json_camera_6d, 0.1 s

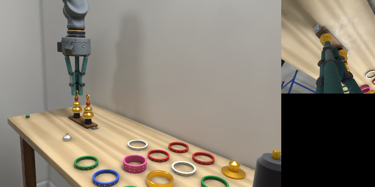R -238 -8 908, -4 98 22, 74 -12 66, 13. Base. Camera 309, 4 -98 -22
{"arm": {"position": [-0.238, -0.008, 0.908], "rotation": [-0.674, -0.186, 0.715, 0.738, -0.117, 0.665], "gripper": 0.013}, "base": [0.000, 0.000, 0.000]}

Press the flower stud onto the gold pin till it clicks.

{"arm": {"position": [-0.238, -0.007, 0.908], "rotation": [-0.687, -0.183, 0.703, 0.725, -0.125, 0.677], "gripper": 0.044}, "base": [0.000, 0.000, 0.000]}
